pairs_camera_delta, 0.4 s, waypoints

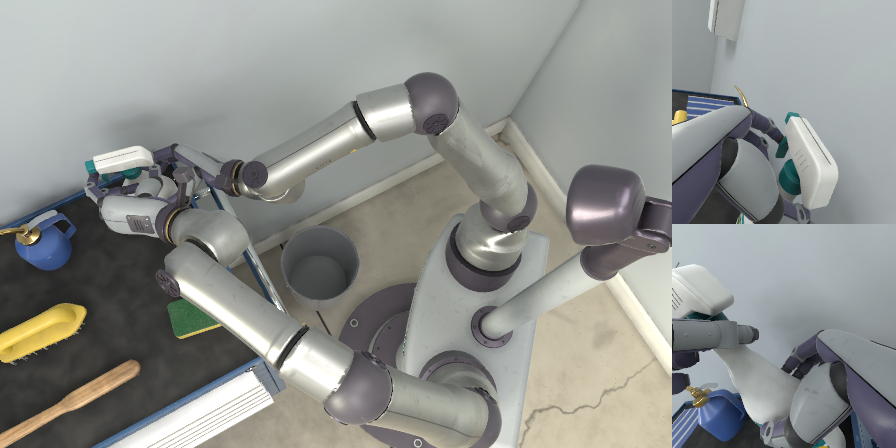R -337 -63 1162, -83 51 21, -45 -85 26, 50, tips 16 13 137, 25 80 138, 6 80 138, -14 78 134. L -352 -82 1063, -31 -58 76, 95 -28 17, 44, tips 16 -6 137, 27 -96 138, 6 -36 98, -11 -31 89. Camera 1200, 5 -32 -95

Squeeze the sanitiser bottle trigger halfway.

R: position x=+0 y=-1 z=+1 rotation rx=-0.1 ry=+0.2 rz=+0.4 grip=-15 thumb thumb_x=+2 thumb_y=+29 thumb_z=-5 index index_x=-1 index_y=-17 index_z=-4 middle middle_x=+0 middle_y=-10 middle_z=-3 ring ring_x=+0 ring_y=-5 ring_z=-1 | L: position x=+0 y=+0 z=+0 rotation rx=+0.0 ry=+0.1 rz=+0.5 grip=-10 thumb thumb_x=+0 thumb_y=-8 thumb_z=+0 index index_x=+0 index_y=+6 index_z=+0 middle middle_x=+0 middle_y=+0 middle_z=+0 ring ring_x=+0 ring_y=+0 ring_z=+0
